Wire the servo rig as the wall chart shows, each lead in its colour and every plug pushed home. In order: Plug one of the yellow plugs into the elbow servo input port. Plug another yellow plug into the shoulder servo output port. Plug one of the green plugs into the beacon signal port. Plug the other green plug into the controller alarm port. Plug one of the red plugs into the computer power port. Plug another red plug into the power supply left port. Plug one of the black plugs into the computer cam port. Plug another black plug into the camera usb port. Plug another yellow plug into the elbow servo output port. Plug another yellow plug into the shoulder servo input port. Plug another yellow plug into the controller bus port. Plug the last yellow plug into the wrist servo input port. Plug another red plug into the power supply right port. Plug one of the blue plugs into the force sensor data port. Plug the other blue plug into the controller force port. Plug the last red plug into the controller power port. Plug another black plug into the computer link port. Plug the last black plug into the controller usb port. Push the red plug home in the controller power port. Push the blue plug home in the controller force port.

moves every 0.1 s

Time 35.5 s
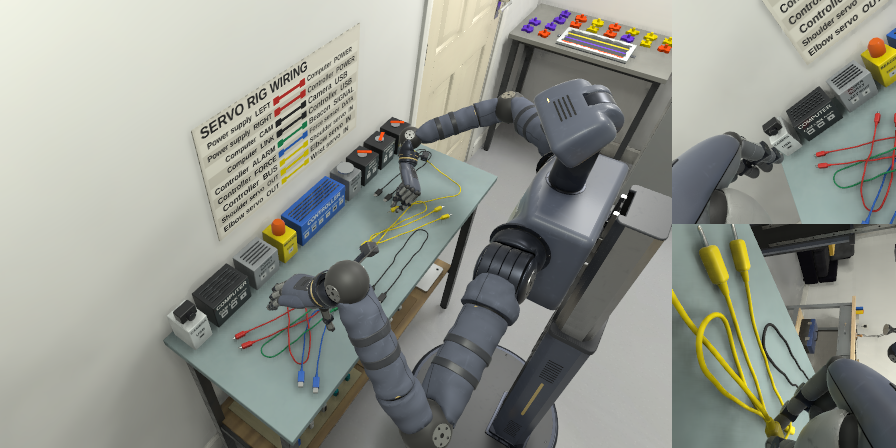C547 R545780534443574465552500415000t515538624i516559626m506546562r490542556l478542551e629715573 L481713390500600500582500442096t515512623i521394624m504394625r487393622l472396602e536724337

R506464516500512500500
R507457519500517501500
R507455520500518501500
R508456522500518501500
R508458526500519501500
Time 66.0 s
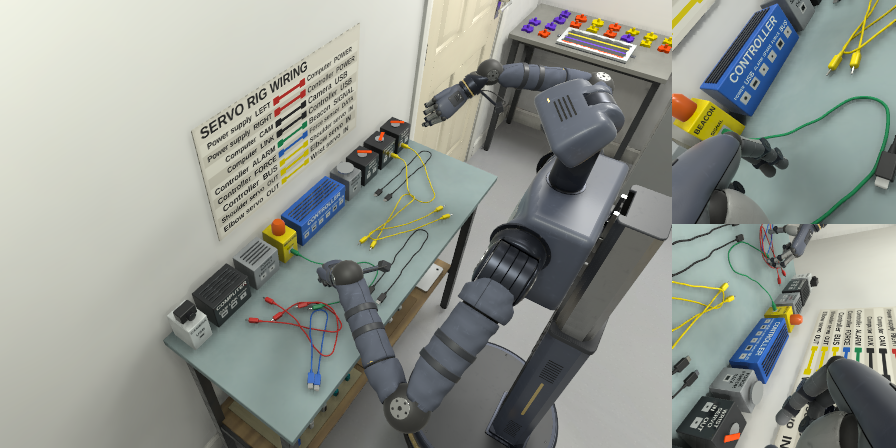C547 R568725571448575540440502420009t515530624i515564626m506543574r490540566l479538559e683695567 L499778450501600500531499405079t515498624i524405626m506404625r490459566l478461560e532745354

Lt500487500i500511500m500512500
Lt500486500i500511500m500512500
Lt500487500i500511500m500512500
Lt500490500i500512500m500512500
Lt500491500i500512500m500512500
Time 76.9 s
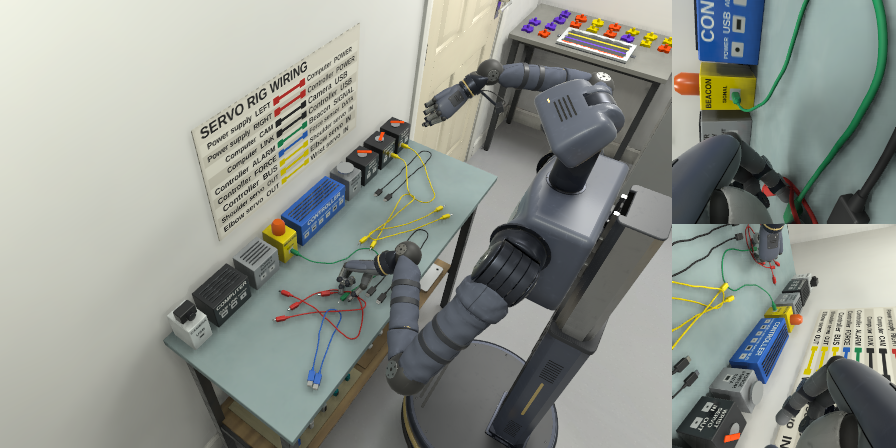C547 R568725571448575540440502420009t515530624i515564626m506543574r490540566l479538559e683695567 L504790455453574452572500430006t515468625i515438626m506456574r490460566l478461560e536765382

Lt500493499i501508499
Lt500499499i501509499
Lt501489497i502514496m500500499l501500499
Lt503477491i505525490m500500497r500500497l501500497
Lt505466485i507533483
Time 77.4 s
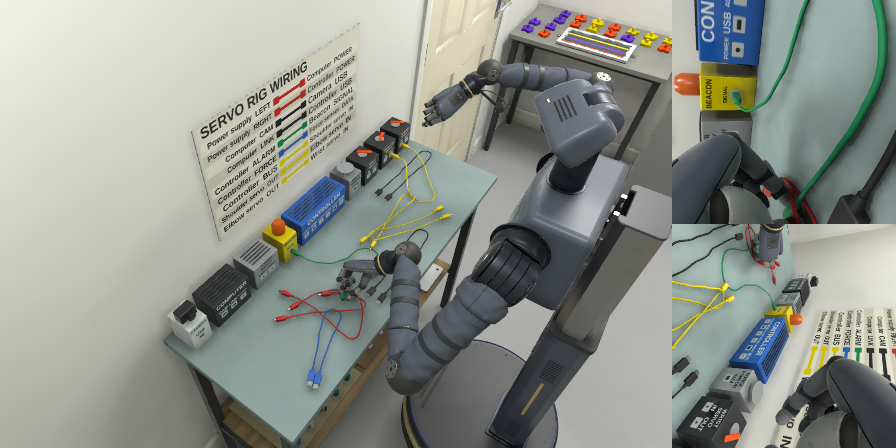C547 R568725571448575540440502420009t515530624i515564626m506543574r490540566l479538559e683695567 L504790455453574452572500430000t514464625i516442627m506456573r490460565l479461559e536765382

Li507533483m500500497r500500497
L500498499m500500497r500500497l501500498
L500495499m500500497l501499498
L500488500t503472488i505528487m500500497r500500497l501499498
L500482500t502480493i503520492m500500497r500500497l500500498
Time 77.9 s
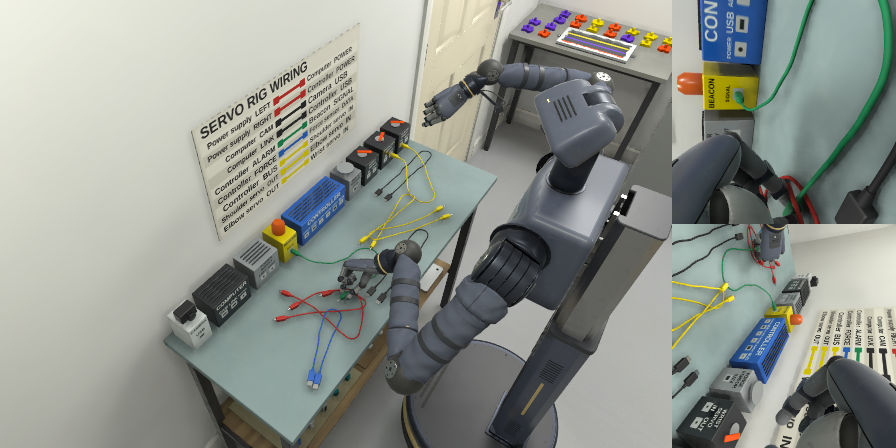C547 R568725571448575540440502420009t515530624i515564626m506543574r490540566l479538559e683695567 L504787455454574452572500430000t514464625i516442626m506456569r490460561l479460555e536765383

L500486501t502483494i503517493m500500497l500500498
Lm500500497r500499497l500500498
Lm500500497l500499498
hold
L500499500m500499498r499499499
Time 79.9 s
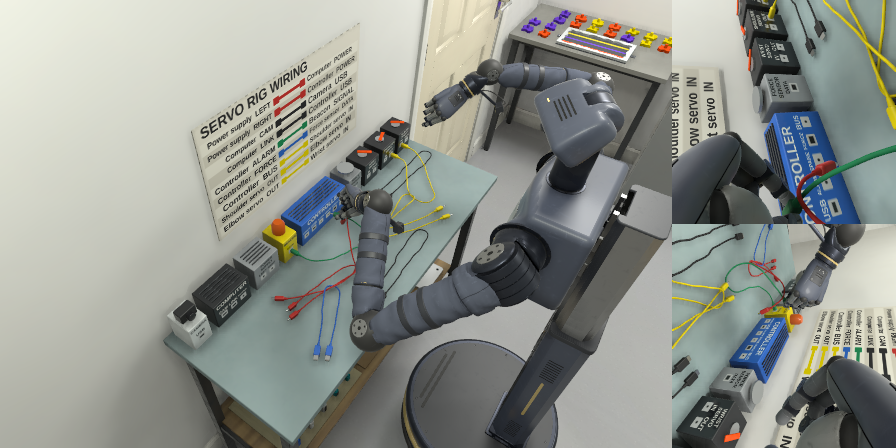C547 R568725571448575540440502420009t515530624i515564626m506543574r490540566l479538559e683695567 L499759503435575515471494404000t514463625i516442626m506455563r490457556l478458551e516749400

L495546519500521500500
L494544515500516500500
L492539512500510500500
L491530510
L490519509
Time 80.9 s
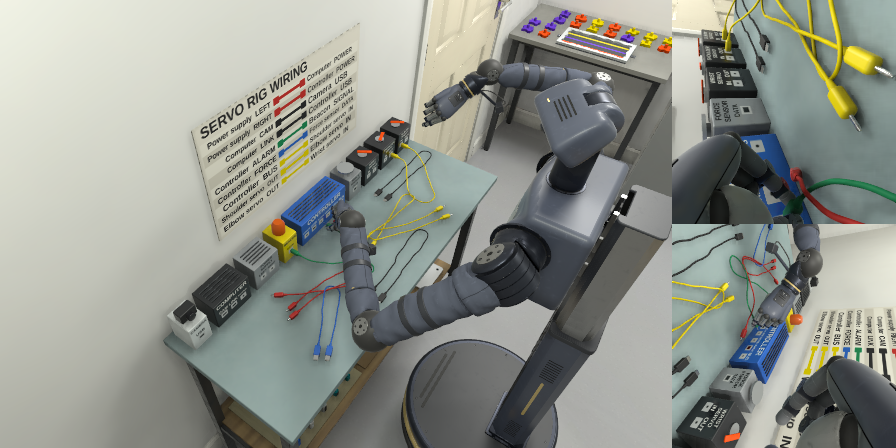C547 R568725571448575540440502420009t515530624i515564626m506543574r490540566l479538559e683695567 L494782513441575530449494415001t515464625i517442627m506455562r490457555l478458551e517751402

Li502518493
hold
hold
L499499501501498500500
L498499502
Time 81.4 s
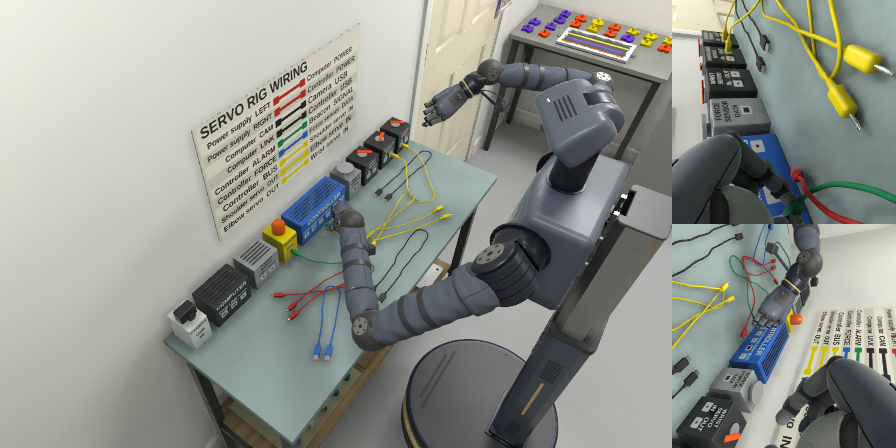C547 R568725571448575540440502420009t515530624i515564626m506543574r490540566l479538559e683695567 L493782514440574530449494414001t515464625i517442626m506455562r490457555l478458551e517751402

L498500503500499500500
L497500502
L496500501500503500500t504482494i502517494
L495500501500505500500
L495500501
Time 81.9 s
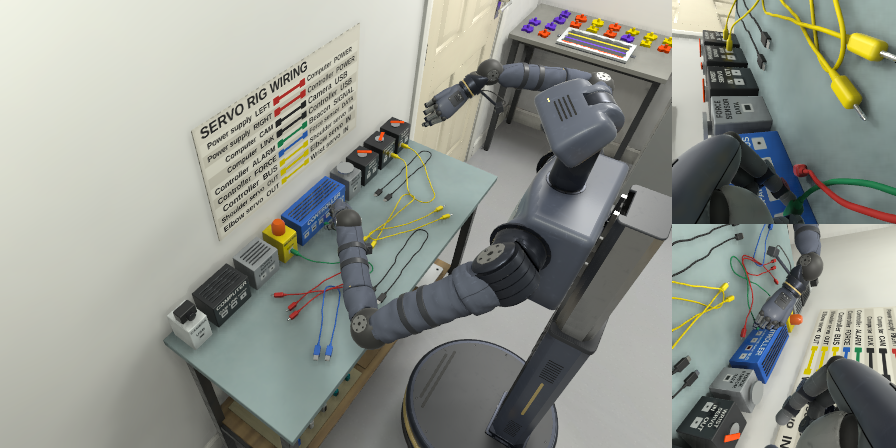C547 R568725571448575540441502420009t515530624i515564626m506543574r490540566l479538559e683695567 L492782515441574532446494416001t515464625i517442627m506455562r490457555l478458551e516750403

L496499502500501500500
L496499503500502500500
L494500504500504500500t503480492i502520492
L493500503500505500500t503477491i503523491
L493500503500505500500t502474489i504525488
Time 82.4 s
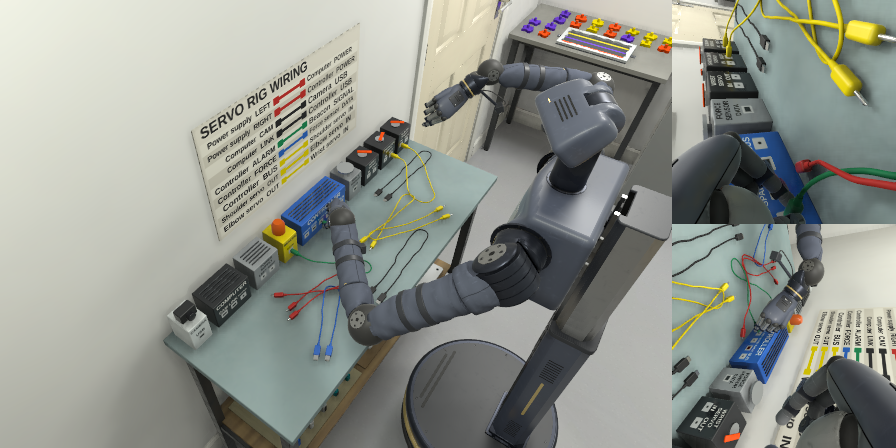C547 R568725571447575540440502420009t515530624i515564626m506543574r490540566l479538559e683695567 L490782516444575536441494419000t517464625i516442626m506455562r490457555l478458551e514748404

L492500503t502471488i506528487
L492500504501501501500t502469485i506531484
L492500505t502467484i506533483
L491500504
L492500504t501467484
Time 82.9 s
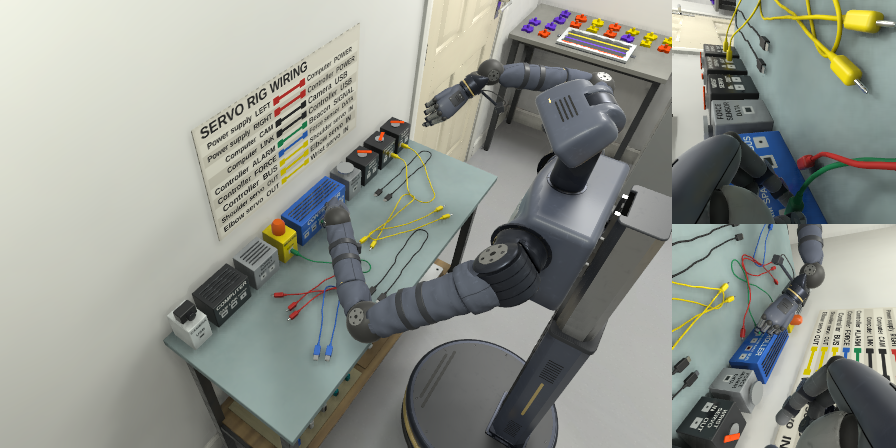C547 R568725570447575540441502420009t515530624i515564626m506543574r490540566l479538559e683695567 L489782517445575538439494421000t518463625i516442626m506455562r490457555l478458551e514746405

L491500504
hold
L492500504500498501500
L495500503500494501500
L498500501501491501500
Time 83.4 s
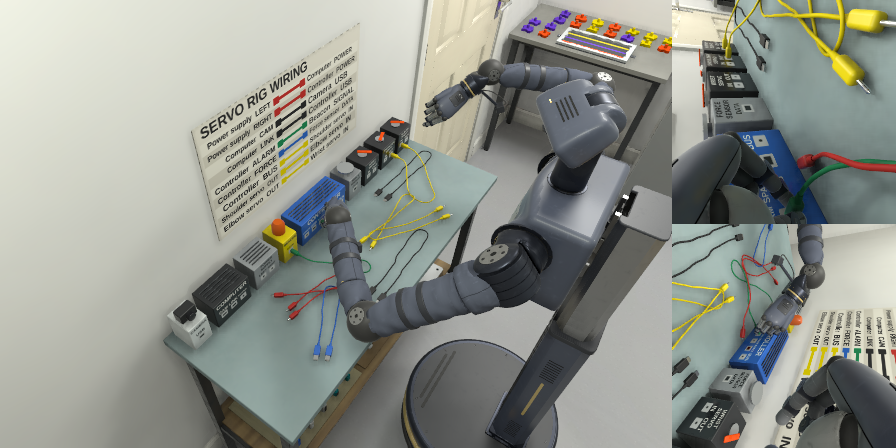C547 R568725570447575540440502420009t515530624i515564626m506543574r490540566l479538559e683695567 L489782518444575535441494419000t518463625i516442626m506455562r490457555l478458551e514747405

L500501500501491500500
L501500500500493500500
L501500500
Lt504471488i506528487
Lt503479492i504520492
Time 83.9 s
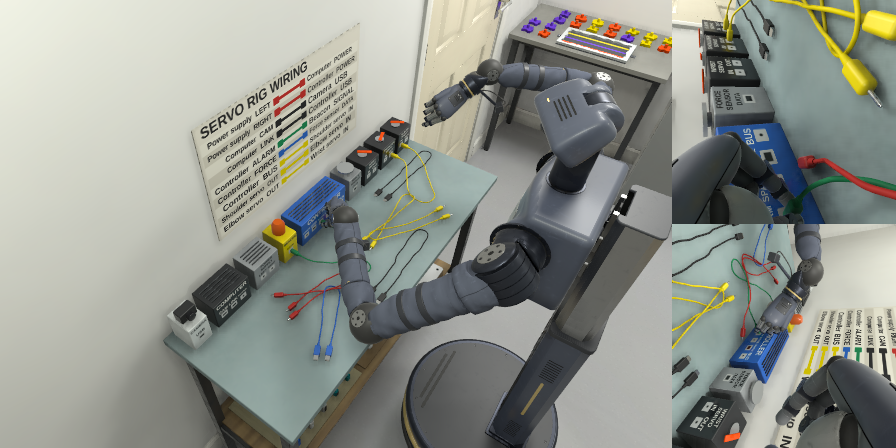C547 R568725571448575540440502420009t515530624i515564626m506543574r490540566l479538559e683695567 L489782517440574530449494414000t515464625i516442626m506455562r490457555l478458551e516749406

Lt503483494i503517494
Lt502488496i501511496
L500500500t500497499i498503499
Lt500501500i499500500
Lt500502500i499498500
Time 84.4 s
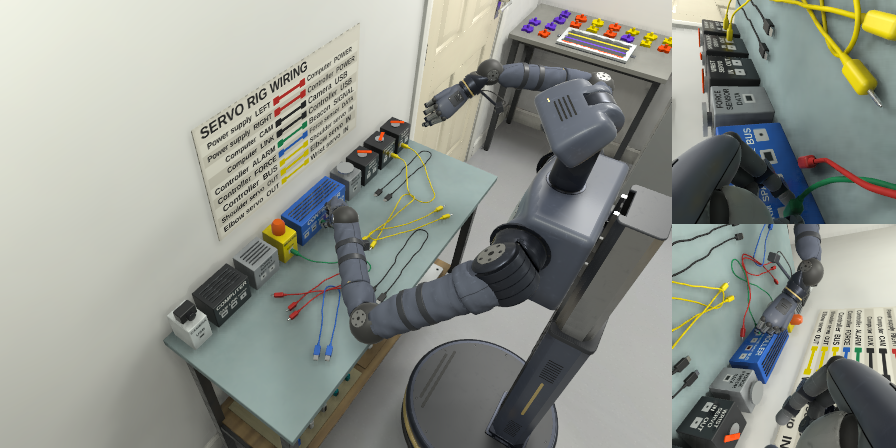C547 R568725571448575540441502420009t515530624i515564626m506543574r490540566l479538559e683695567 L489782517440574530449494414003t515465625i516441627m506455562r490457555l478458551e516749406

L501497499t500503500i499497499
L507490496t500505500i499496499m500500501r500501501l500500501
L510483490500499500500t500506500i499494499m500501505r500502504l500501504
L504479482501495500500t500503499i500497499m500503506r500504505l501503504
L493480474501492500500i500499500m500500506r500502506l500501504
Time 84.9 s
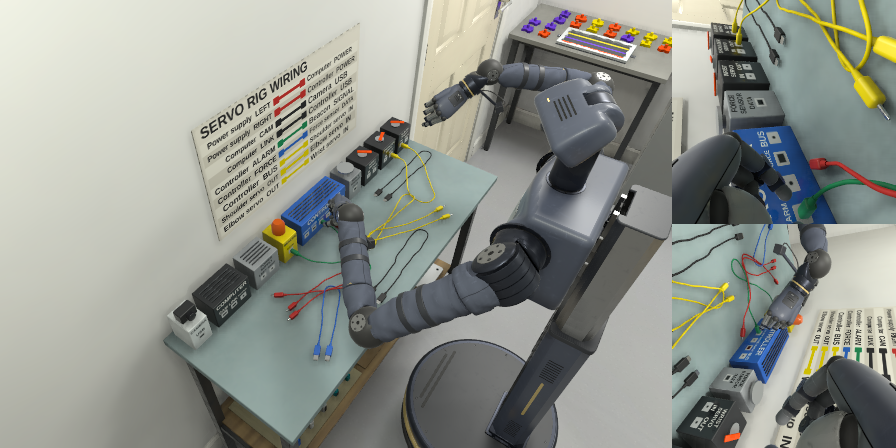C547 R568725571448575540441502420009t515530624i515564626m506543574r490540566l479538559e683695567 L491775513439574529452494412011t515471625i515435625m507456566r490459559l478460554e515749401

L483489467500490499500i500501500m500500503
L476497462501489499500m500500502r500501503l500500502
L474500460501489499500m500500502r500500502
L474500460501489500500m500500502r500500502l501500502
L475500460501489500500m500500502r500500502
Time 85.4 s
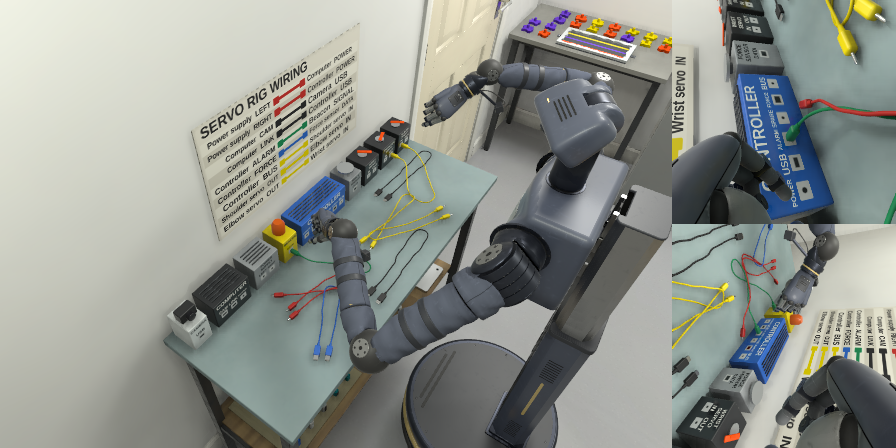C547 R567725571448575540441502420009t515530624i515564626m506543574r490540566l479538559e683695567 L479773492435574517471497404010t515471624i515435626m507457570r490460564l478461557e516746385

L475500460501489500500m500500502r500500502l500500502
L474500461500488500500m500500502
L474501461500488500500m500500502
L474502460501489500500m499500502l501500501
L476504461501489500500
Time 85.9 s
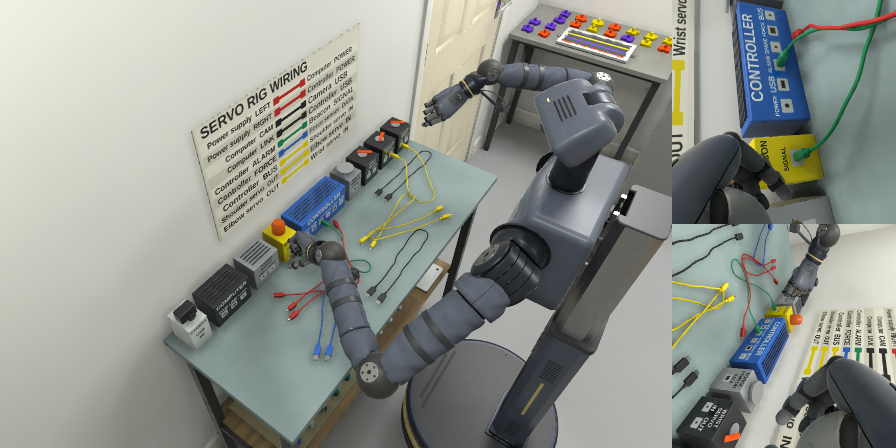C547 R568725571448575540441502420009t515530624i515564626m506543574r490540566l479538559e683695567 L465773469433574504492498400010t515471624i515435625m507457573r490460566l478461559e519742369

L478510466501489500500
L482514473501491500500
L487513481
L492510488500498500500
L497506494
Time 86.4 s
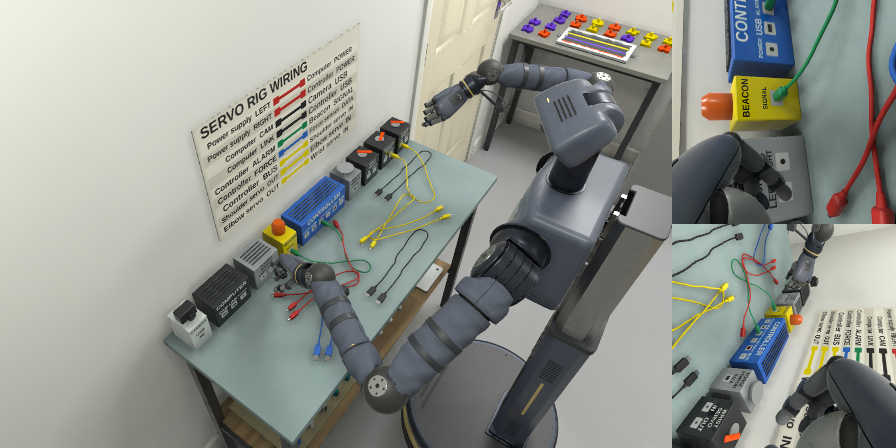C547 R568725571448575540441502420009t515530624i515564626m506543574r490540566l479538559e683695567 L456779456434575497505500400010t515471624i515435625m506457574r490460566l479460559e522740361

hold
hold
L503510500499501500500t500502500i500499500
L505520500500502500500
L504521499500502500500
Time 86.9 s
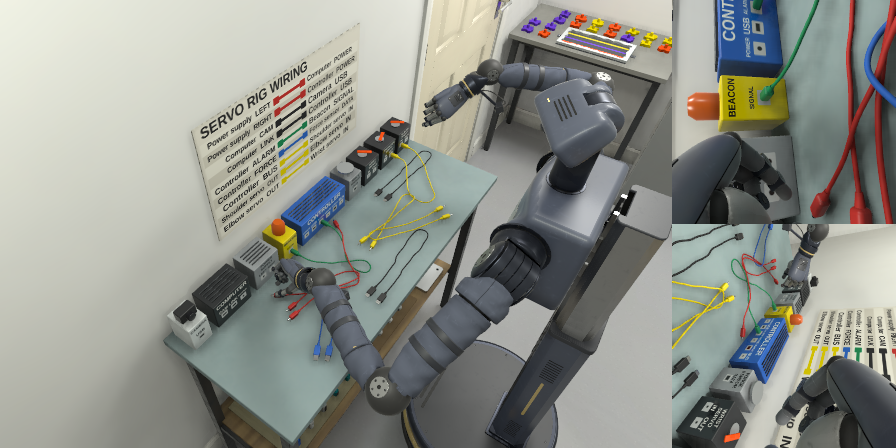C547 R568725571448575540440502420009t515530624i515564626m506543574r490540566l479538559e683695567 L457784455434575497504500400012t515472624i515435626m506457574r490460566l479460559e523741361

L503517500
L501512500500501500500
L501508500
L500504500
hold
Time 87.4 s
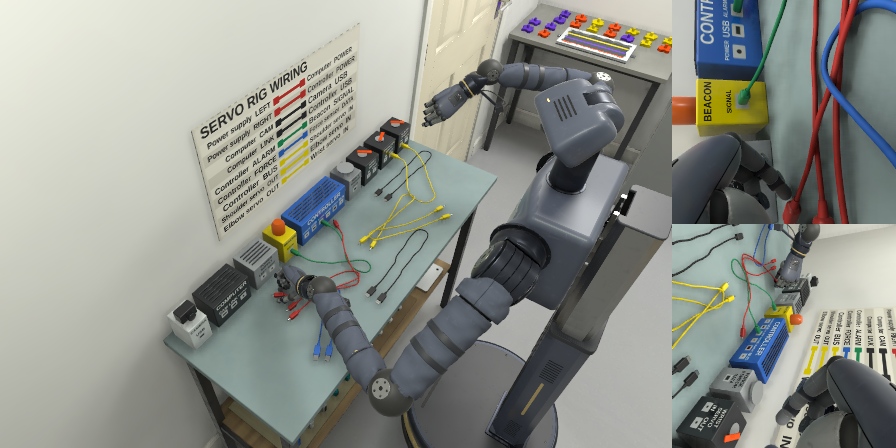C547 R568725571448575540440502420009t515530624i515564626m506543574r490540566l479538559e683695567 L458790455433575499502500400012t515473624i515435625m506457574r490460566l479460559e524743362

hold
Lt500496500i500505500
hold
Lt500496500i500506500
Lt500496500i501507499
hold
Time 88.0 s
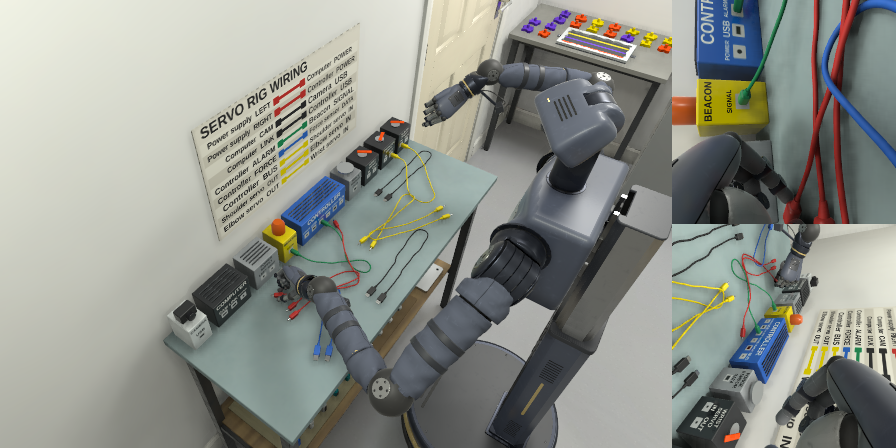C547 R568725571448575540440502420009t515530624i515564626m506543574r490540566l479538559e683695567 L458790455433575499502500400006t515468624i515439626m506457574r490460566l479460559e524743362

Lt500497500i501506499
Lt500501500i500501500
Lt501490497i502511496m500500499r500499499l500500499
L500499500t502478492i504522491m501500497r500500497l500500497
L500496500t503470487i506529485
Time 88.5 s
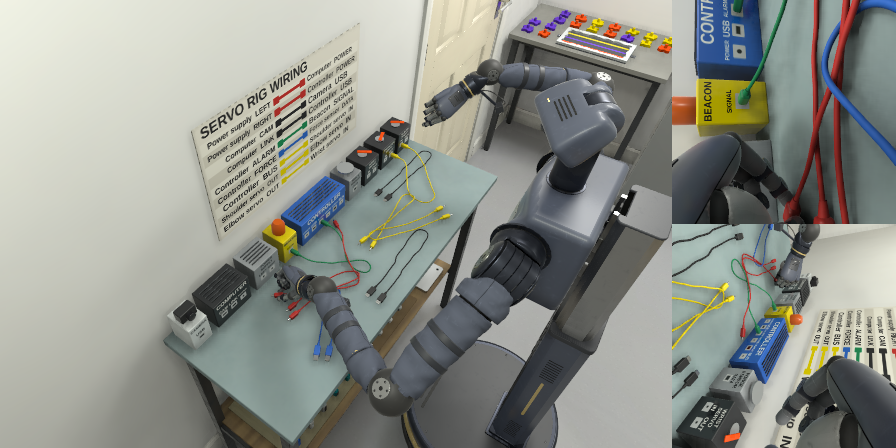C547 R568725571448575540440502420009t515530624i515564626m506543574r490540566l479538559e683695567 L458790455434575498502499400001t515466624i516443625m506457573r490460565l479460558e524743362

L500490500t503475489i505525488m500500497r500500497
L500483500t502482494i503517493m500500497r500500497l501500498
L500484500t502488496i502512495m500500497l501499498
L500492500m500500497r500500497l501499498
Li501513495m500500497r500500497l500500498
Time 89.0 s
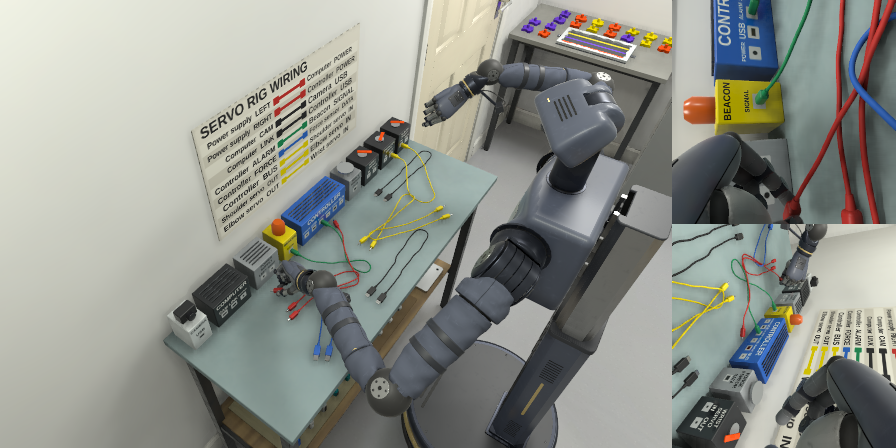C547 R568725571448575540440502420009t515530624i515564626m506543574r490540566l479538559e683695567 L458784455434575498502499400001t515465624i516443625m507457568r490460561l479460555e523741361

Lm500500497l500500498
Lm500500497r500499497l500500498
L500493500
L500482500m500499498l500499498
L504469500500501502500
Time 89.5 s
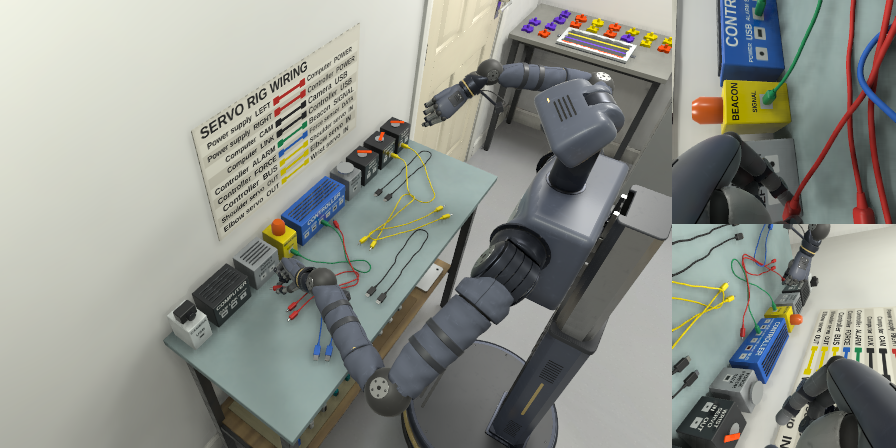C547 R568725571448575540440502420009t515530624i515564626m506543574r490540566l479538559e683695567 L458780455433575498502500400001t515465624i516443625m507456565r491459557l479459552e522739360

L511460501500502505500m500499498r499499499
L516455501500504508500
L519454501500505510500
L521455502500506511500t502486496i503515495r500498500
L521455502501506511500t502483494i503518493
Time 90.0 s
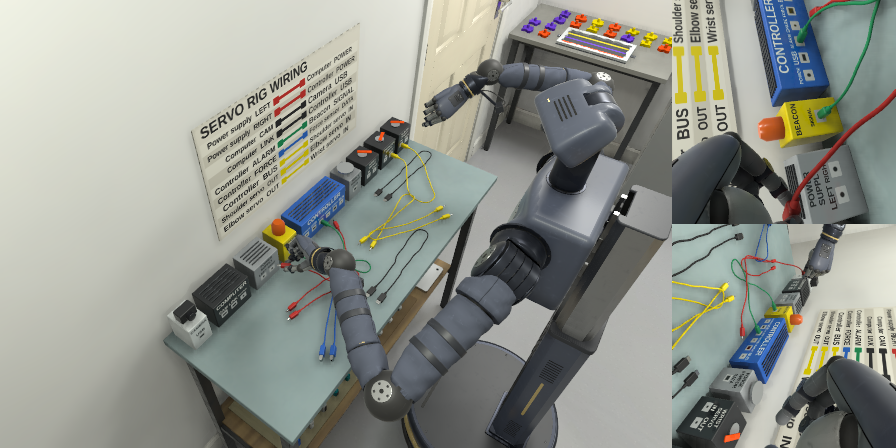C547 R568725571448575540440502420009t515530624i515564626m506543574r490540566l479538559e683695567 L466756456423563504494499400002t515466624i516443625m507455563r490458556l478459551e521731354

L521455502501506510500t503480492i504520491
L522455502501506510500t503477490i504523489
L522456502501506509500t503474489i505525488r500500499
L521456502502506509500t503476490i505523489
L521456502502506509500t502484495i503516494l500499500
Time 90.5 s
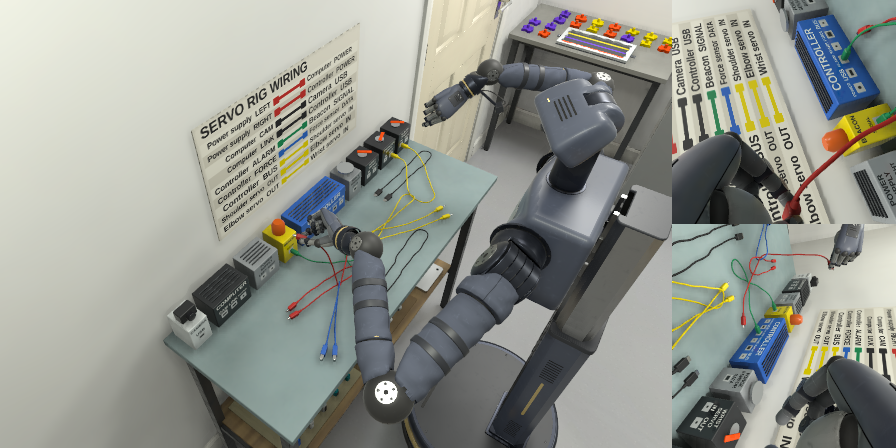C547 R568725571448575540440502420009t515530624i515564626m506543574r490540566l479538559e683695567 L478730458413547515483500402001t515465624i516444625m507455563r490457556l478459551e521722350

L520455501502506509500t502488496i502512495
L518454501502506508500
L517453501502506508500t502486495i502514494
L515453502502506508500t501487496i502513495
L513453501502506507500
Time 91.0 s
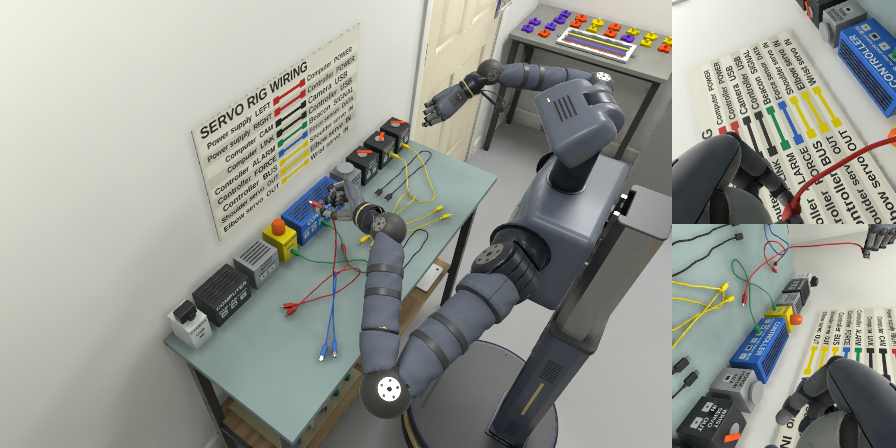C547 R568725571448575540440502420009t515530624i515564626m506543574r490540566l479538559e683695567 L488704459409532527472500404002t516466624i516443625m507455563r490457556l478458551e518714349

L512452501502506507500
L510452500503506507500
L508451500503507506500t502487496
L506451500502506505500t502484495i503516494
L504450500502506505500t502485495i502514495
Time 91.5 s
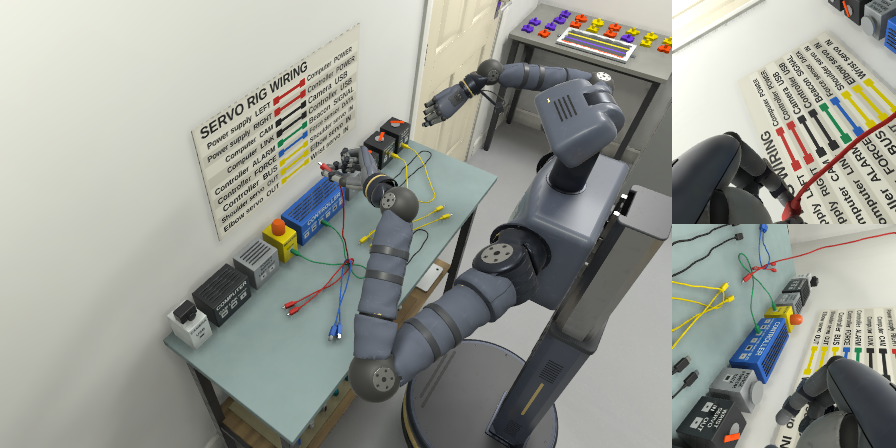C547 R568725571448575540440502420009t515530624i515564626m506543574r490540566l479538559e683695567 L493676459410520539460500408002t516466624i516443625m507455563r490457556l478458551e512708355

L502450500503506505500t501487496i502513496
L501450499503506504500t502486495i503515494
L500450499502506504500t502483494i503518493
L499450499502506503500t502480493i504521491
L499452500502506502500t502477491i504523489
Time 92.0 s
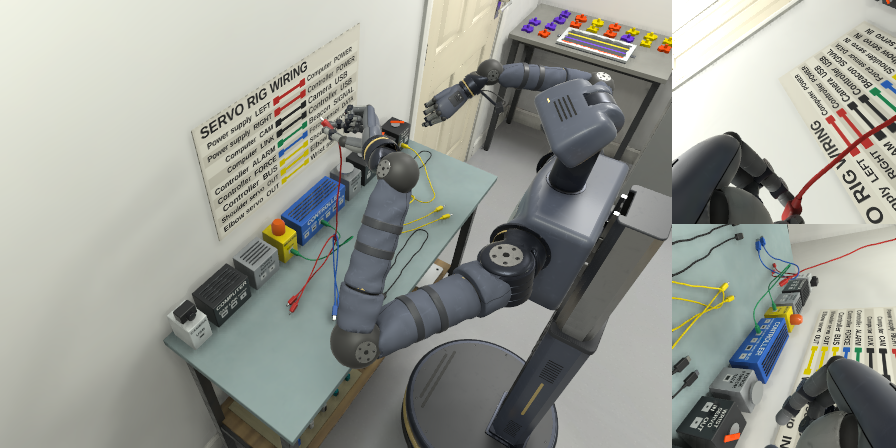C547 R568725571448575540440502420009t515530624i515564626m506543574r490540566l479538559e683695567 L494648459414511550450500414001t516465624i516443625m507455563r490457556l478458551e505699367

L500458500501505502500t503474489i505526487
L500467499501504502500t503472487i506528485
L500479499t503475489i505525488
L500491499t502478491i504522490
L500499500500500500500t501486495i502515494m500499499
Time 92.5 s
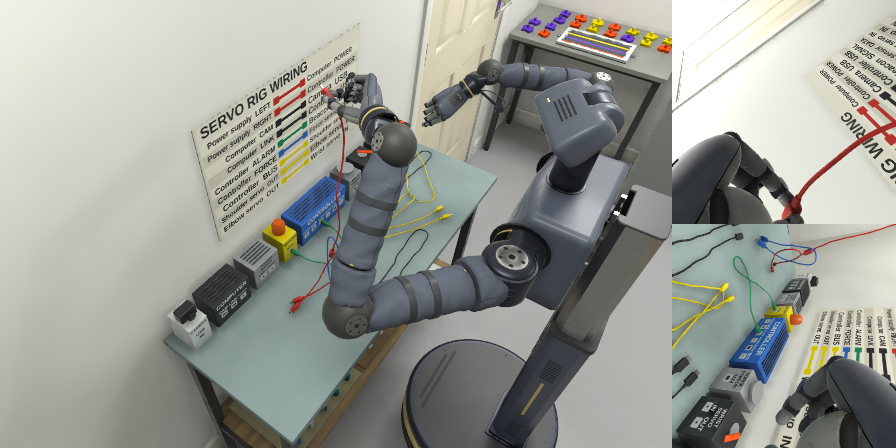C547 R568725571448575540440502420009t515530624i515564626m506543574r490540566l479538559e683695567 L494633460417509555445500417001t516465624i516443625m507455563r490457556l478458551e502692375

Lt501488496i502513495
L500500500
Lm500500501
hold
hold
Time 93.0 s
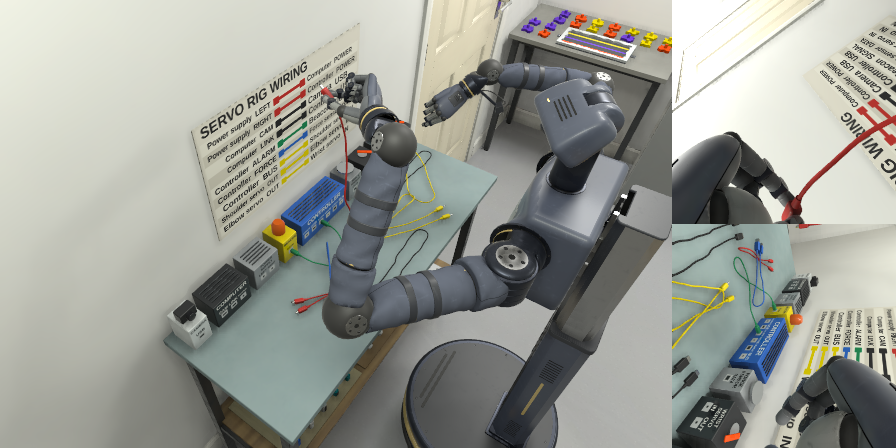C547 R568725571448575540440502420009t515530624i515564626m506543574r490540566l479538559e683695567 L494633460417509555444500417002t516466624i516443625m507454562r490457556l478458551e502692375

hold
hold
hold
hold
hold
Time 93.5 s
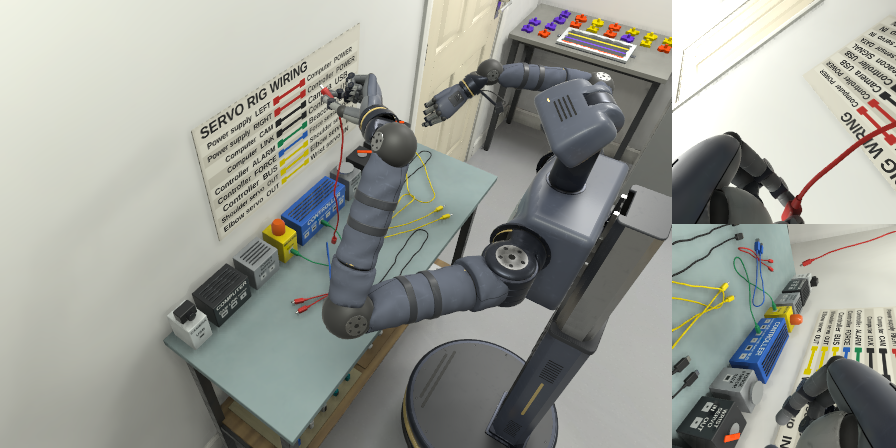C547 R568725571448575540440502420009t515530624i515564626m506543574r490540566l479538559e683695567 L494633460417509555445500417002t516466624i516443625m507454563r490457556l478458551e502692375

hold
hold
hold
hold
hold
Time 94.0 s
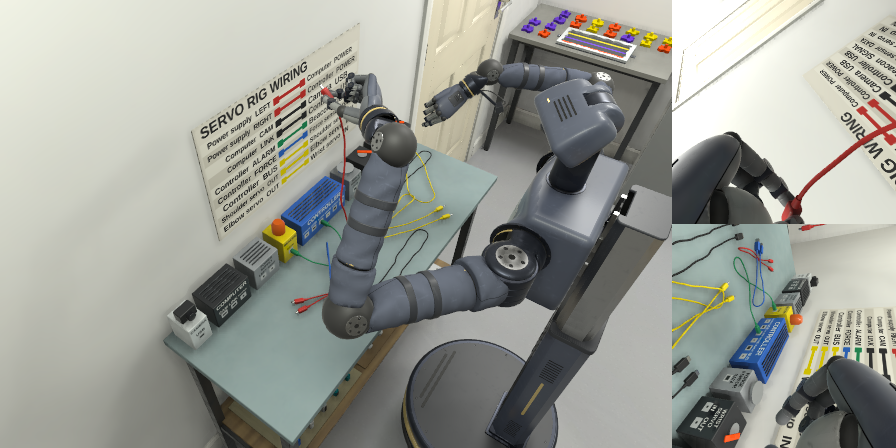C547 R568725571448575540440502420009t515530624i515564626m506543574r490540566l479538559e683695567 L494633460417509555445500417002t516466624i516443625m507454563r490457556l478458551e502692375

hold
hold
hold
hold
hold
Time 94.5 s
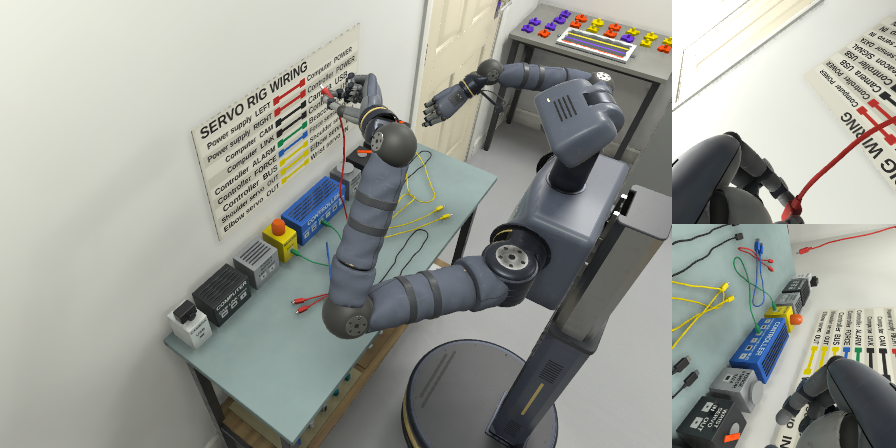C547 R568725571448575540440502420009t515530624i515564626m506543574r490540566l479538559e683695567 L494633460417509555445500417002t516466624i516443625m507454563r490457556l478458551e502692375

hold
hold
hold
hold
hold
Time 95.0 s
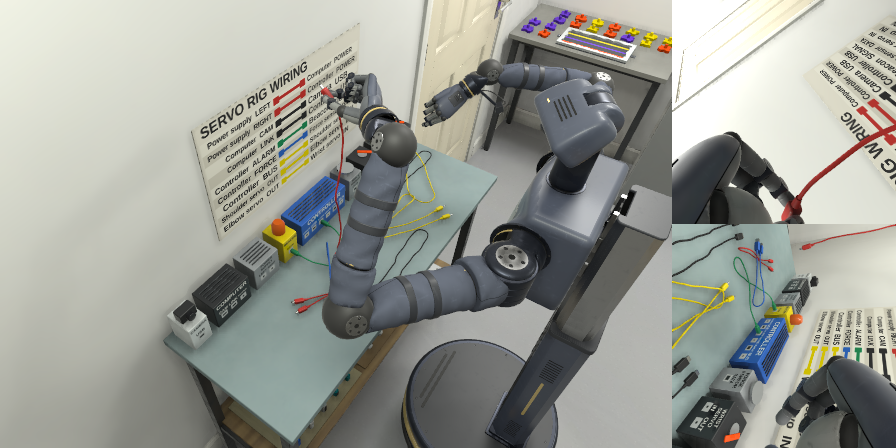C547 R568725571448575540440502420009t515530624i515564626m506543574r490540566l479538559e683695567 L494633460417509555445500417002t516466624i516443625m507454563r490457556l478458551e502692375

hold
hold
hold
hold
hold
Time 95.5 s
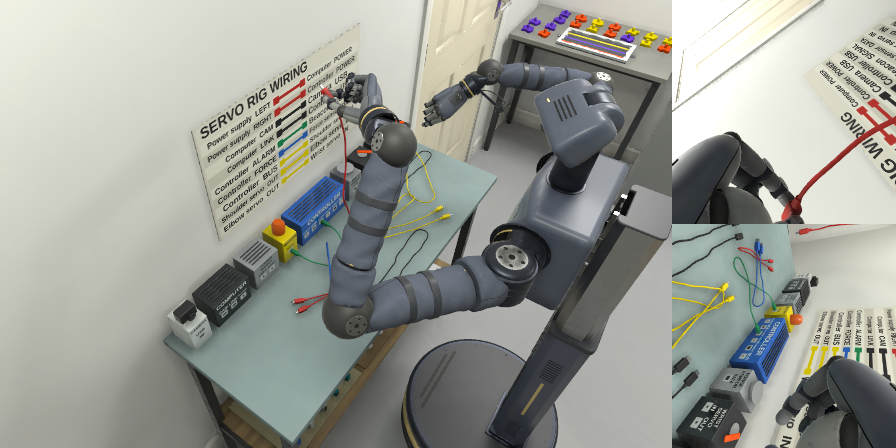C547 R568725571448575540440502420009t515530624i515564626m506543574r490540566l479538559e683695567 L494633460417509555445500417002t516466624i516443625m507454563r490457556l478458551e502692375

hold
hold
hold
hold
hold
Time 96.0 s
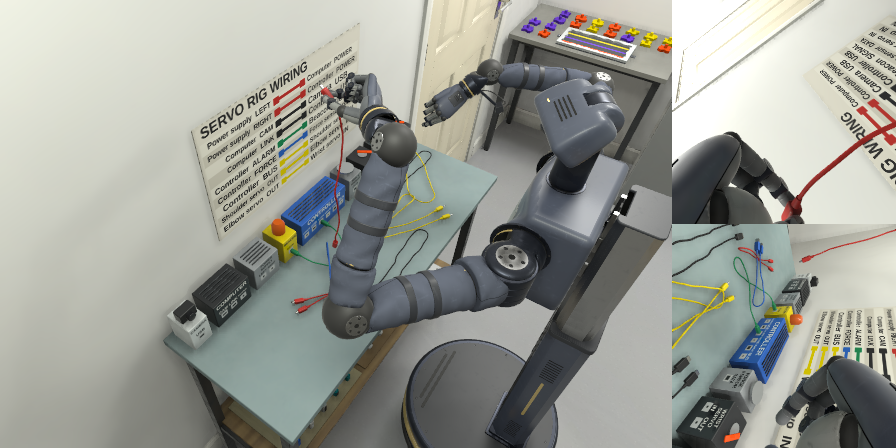C547 R568725571448575540440502420009t515530624i515564626m506543574r490540566l479538559e683695567 L494633460417509555445500417002t516466624i516443625m507454563r490457556l478458551e502692375

hold
hold
hold
hold
hold
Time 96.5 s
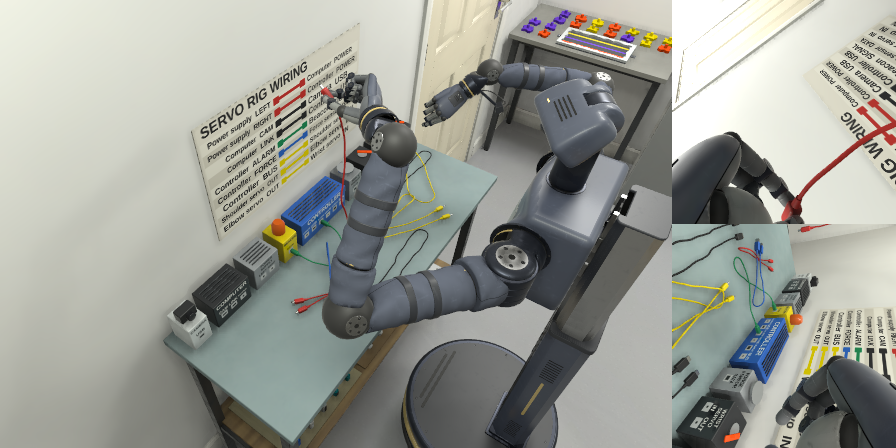C547 R568725571448575540440502420009t515530624i515564626m506543574r490540566l479538559e683695567 L494633460417509555445500417002t516466624i516443625m507454563r490457556l478458551e502692375

hold
hold
hold
hold
hold
